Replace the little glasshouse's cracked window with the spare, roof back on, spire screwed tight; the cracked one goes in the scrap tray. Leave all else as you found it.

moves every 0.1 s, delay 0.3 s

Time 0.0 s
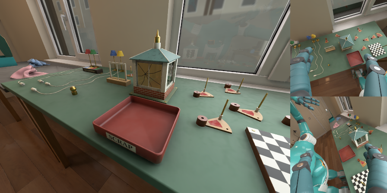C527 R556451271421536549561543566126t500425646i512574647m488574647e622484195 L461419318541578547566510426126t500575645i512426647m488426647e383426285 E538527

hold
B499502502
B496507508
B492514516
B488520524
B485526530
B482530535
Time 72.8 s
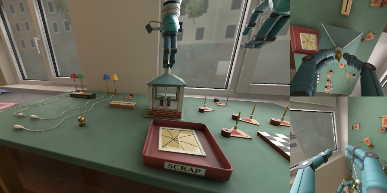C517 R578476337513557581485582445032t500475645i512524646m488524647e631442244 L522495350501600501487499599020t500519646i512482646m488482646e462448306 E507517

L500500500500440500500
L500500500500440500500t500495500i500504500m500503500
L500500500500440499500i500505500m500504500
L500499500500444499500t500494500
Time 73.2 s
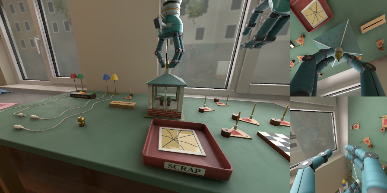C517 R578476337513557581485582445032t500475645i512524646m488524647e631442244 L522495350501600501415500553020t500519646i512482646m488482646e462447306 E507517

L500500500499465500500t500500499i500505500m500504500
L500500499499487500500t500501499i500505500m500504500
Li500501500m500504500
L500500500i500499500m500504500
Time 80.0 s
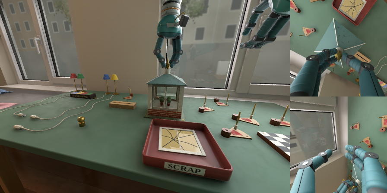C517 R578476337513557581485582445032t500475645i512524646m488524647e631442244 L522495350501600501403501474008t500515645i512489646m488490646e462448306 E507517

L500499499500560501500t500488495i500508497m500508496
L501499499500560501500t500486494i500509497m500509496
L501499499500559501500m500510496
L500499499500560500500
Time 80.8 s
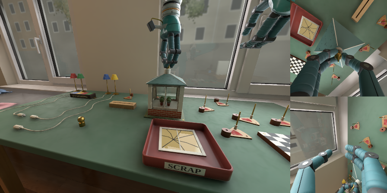C517 R578476337513557581485582445032t500475645i512524646m488524647e631442244 L522495350501600501502499600006t500514645i512491646m488491646e462448306 E507517

L499499499500559500500
L499499499500560501500
L499499499500560501500
L499499500500559500500
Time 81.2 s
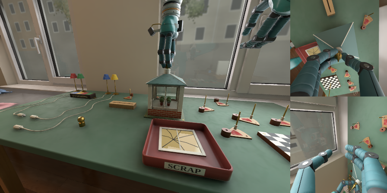C517 R578476337513557581485582445032t500475645i512524646m488524647e631442244 L522495350501600501572499570006t500514645i512491646m488491646e462449306 E507517

L499499500501559500500
L499499500501560500500
L499499500500560501500
L499499500500559501500
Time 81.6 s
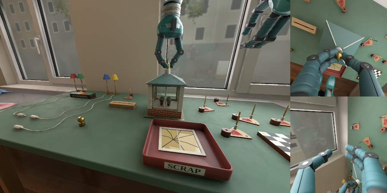C517 R578476337513557581485582445032t500475645i512524646m488524647e631442244 L522495350501600501599499489006t500514645i512490646m488491646e462449306 E507517

L499499501500560500500
L499499501500560500500
L500499501501560500500
L500499501501560500500
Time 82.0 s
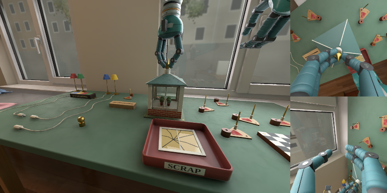C517 R578476337513557581485582445032t500475645i512524646m488524647e631442244 L522495350500600501554500416006t500514645i512490646m488491646e462449306 E507517

L500499501500559500500
L500499501500555501500t500489495i500506497m500507497
L500499501500535500500t500496498i500502499m500502499
L500499500500509500500t500501500i500499500m500499500
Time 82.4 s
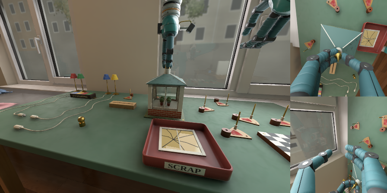C517 R578476337513557581485582445032t500475645i512524646m488524647e631442244 L522495350501600501468501405006t500514645i512491646m488491646e462450306 E507517

L500499500500477500500t500502500i500498500m500498500
L501500500500453500500t500503500i500497500m500497500
L500500500500442499500t500504500i500496500m500496500
L500500500500440499500t500504500i500493500m500494500
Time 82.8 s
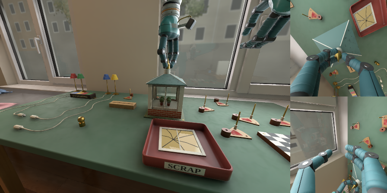C517 R578476337513557581485582445032t500475645i512524646m488524647e631442244 L522495350501600501436501423009t500516646i512489646m488489646e462449306 E507517

L500500500500440500500t500502500i500495500
L500500500500440500500t500499500
L500500500500440500500t500499500
L500500500500440499500
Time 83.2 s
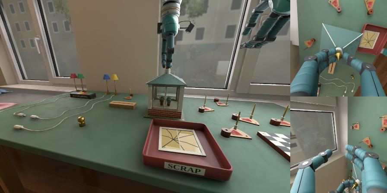C517 R578476337513557581485582445032t500475645i512524646m488524647e631442244 L522495350501600501516501401019t500520646i512484646m488485646e462449306 E507517

L500500500500441499500
L500500500499440499500
L500500500499440499500
L500500500500441500500
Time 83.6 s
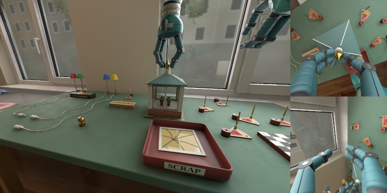C517 R578476337513557581485582445032t500475645i512524646m488524647e631442244 L522495350501600501587500450020t500519646i512482646m488482646e462449306 E507517

L500500500500440500500
L501500500500440500500
L500500500500440499500
L500500500500440499500
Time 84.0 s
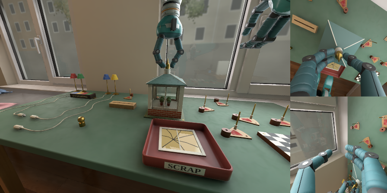C517 R578476337513557581485582445032t500475645i512524646m488524647e631442244 L522495350501600501593499536020t500519646i512482646m488482646e462448306 E507517

L499500500500440500500
L500500500499440500500
L501500500500440499500
L500500500500440499500
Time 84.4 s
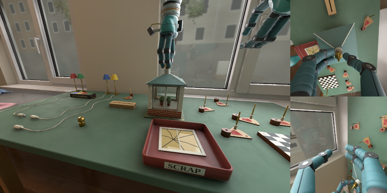C517 R578476337513557581485582445032t500475645i512524646m488524647e631442244 L522495350501600501530499595020t500519646i512482646m488482646e462448306 E507517

L500499500500441499500
L500499500499440500500
L500500500499440500500
L500500500500441500500t500495500i500503500m500503500
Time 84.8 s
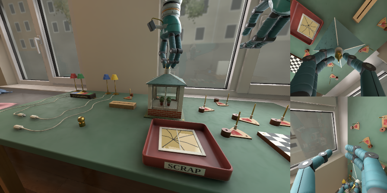C517 R578476337513557581485582445032t500475645i512524646m488524647e631442244 L522495350501600501445499583020t500519646i512482646m488482646e462448306 E507517

L500500500500440499500i500504500m500504500
L500500500500444499500t500495500i500504500m500504500
L500500499500465500500t500500499i500504500m500504500
L501500499500488500500i500504500m500504500
